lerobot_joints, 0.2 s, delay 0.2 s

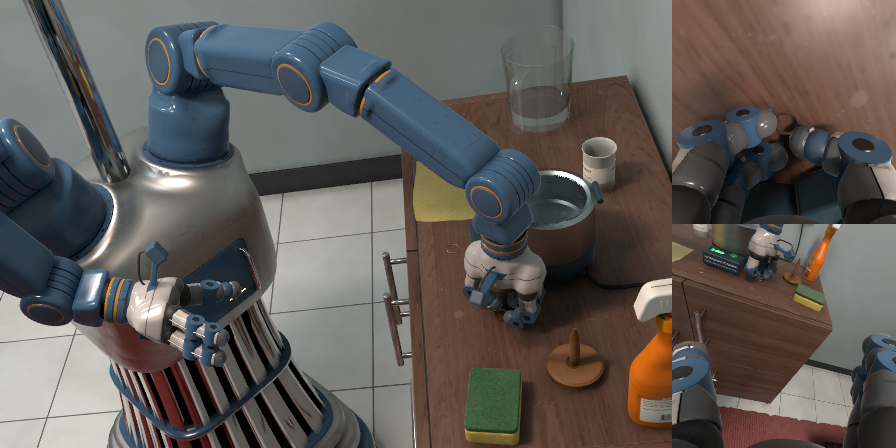R joints 22 28 4 145 -58 -53 62, 427 -100 128, 70 64 -33, 72 -64 27, 115, tips 0 -72 116, 15 70 117, -15 70 117. L joints -5 71 -25 43 3 69 13, 641 213 18, -4 -1 -100, -95 -30 5, 4, tips 0 16 108, 16 -15 112, -15 -8 109. Torso joints 112. Camera 1212 -428 940, -63 43 -65, 68 71 -18
{"right_j1.pos": 22.0, "right_j2.pos": 27.6, "right_j3.pos": 3.6, "right_j4.pos": 145.3, "right_j5.pos": -57.5, "right_j6.pos": -53.2, "right_j7.pos": 62.4, "right_grip.pos": 100, "right_thumb_x.pos": 0.0, "right_thumb_y.pos": -71.6, "right_thumb_z.pos": 115.8, "right_index_x.pos": 15.3, "right_index_y.pos": 70.4, "right_index_z.pos": 117.4, "right_middle_x.pos": -15.3, "right_middle_y.pos": 70.4, "right_middle_z.pos": 117.4, "left_j1.pos": -5.2, "left_j2.pos": 71.0, "left_j3.pos": -24.6, "left_j4.pos": 42.8, "left_j5.pos": 3.5, "left_j6.pos": 69.4, "left_j7.pos": 13.2, "left_grip.pos": 4, "left_thumb_x.pos": 0.0, "left_thumb_y.pos": 15.7, "left_thumb_z.pos": 108.4, "left_index_x.pos": 15.8, "left_index_y.pos": -14.5, "left_index_z.pos": 112.2, "left_middle_x.pos": -15.2, "left_middle_y.pos": -8.2, "left_middle_z.pos": 109.5, "t1.pos": 111.7}

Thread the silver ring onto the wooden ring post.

{"right_j1.pos": 22.0, "right_j2.pos": 27.6, "right_j3.pos": 3.6, "right_j4.pos": 145.4, "right_j5.pos": -57.5, "right_j6.pos": -53.2, "right_j7.pos": 62.4, "right_grip.pos": 100, "right_thumb_x.pos": 0.0, "right_thumb_y.pos": -71.6, "right_thumb_z.pos": 115.8, "right_index_x.pos": 15.3, "right_index_y.pos": 70.4, "right_index_z.pos": 117.4, "right_middle_x.pos": -15.3, "right_middle_y.pos": 70.4, "right_middle_z.pos": 117.4, "left_j1.pos": -5.6, "left_j2.pos": 70.1, "left_j3.pos": -24.7, "left_j4.pos": 42.9, "left_j5.pos": 3.3, "left_j6.pos": 70.2, "left_j7.pos": 13.3, "left_grip.pos": 0, "left_thumb_x.pos": 0.0, "left_thumb_y.pos": 12.5, "left_thumb_z.pos": 106.5, "left_index_x.pos": 15.3, "left_index_y.pos": -9.3, "left_index_z.pos": 109.0, "left_middle_x.pos": -15.2, "left_middle_y.pos": -8.3, "left_middle_z.pos": 109.5, "t1.pos": 111.7}
